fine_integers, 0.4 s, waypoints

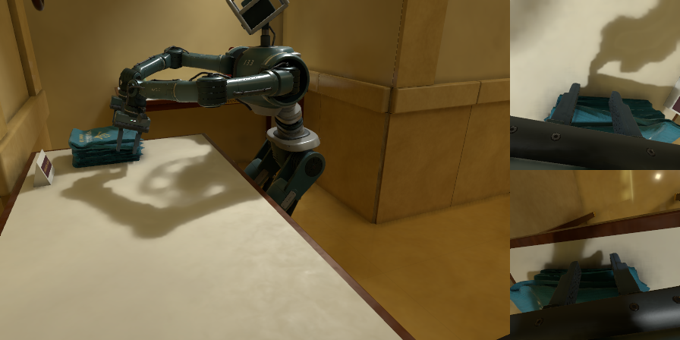R 594 -173 71, 31 -1 -95, -95 -2 -31, 42. L 590 97 64, 31 0 -95, 95 0 31, 42. Base. Camera 625 1386 465, -34 -86 -37, -93 37 -1
59437,-17326,7056,-20700,20392,-3352,4207,58986,9674,6379,20487,20547,3234,4223,0,0,0

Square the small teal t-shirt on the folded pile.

59434,-16942,6975,-20702,20396,-3348,4207,58955,9361,6310,20496,20566,3215,4223,3,3,0
